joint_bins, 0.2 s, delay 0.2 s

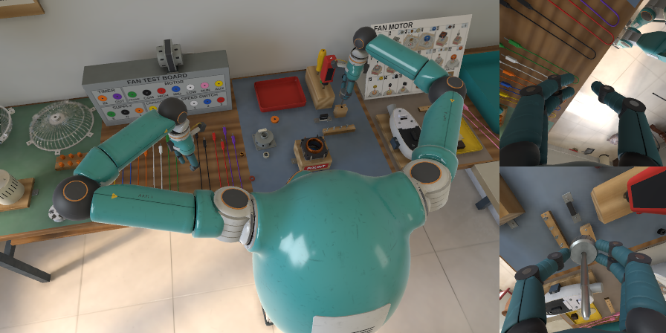R joints 93 60 -68 77 92 -91 57, 576 -258 154, 1 1 -100, 94 -33 1, 36, tips 0 -27 145, 12 26 147, -12 26 146. L joints 87 110 -64 134 -71 84 -104, 316 347 203, -2 0 -100, -87 -50 2, 25, tips 0 22 146, 12 -21 147, -12 -20 147. Torso joints 454. Base. Camera -254 233 1068, 52 -7 -85, -15 -99 -1

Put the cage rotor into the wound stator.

132 131 131 160 133 125 159 43 128 128 128 128 128 128 128 128 128 129 129 129 128 129 128 128 50 128 128 128 128 128 128 128 128 128 127 128 128 128
